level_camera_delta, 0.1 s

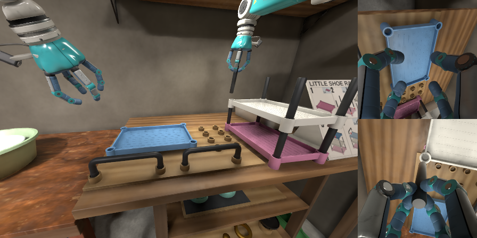R 262 -31 594, -5 99 14, -46 11 -88, 12, tips 0 -10 121, 14 0 122, 0 15 122, -10 0 121. L -246 43 330, 9 87 49, -85 -19 49, 50, tips 0 31 123, 32 0 123, 0 -31 124, -32 0 123. Base. Head -21 20. Camera 279, 0 34 94, 100 0 0

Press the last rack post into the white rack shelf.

R505507502500500500489t501513492i473502481m502473482r519502488 L500500500500500500501t500500500i501500500m500500500r500500499 B500500500 E500500
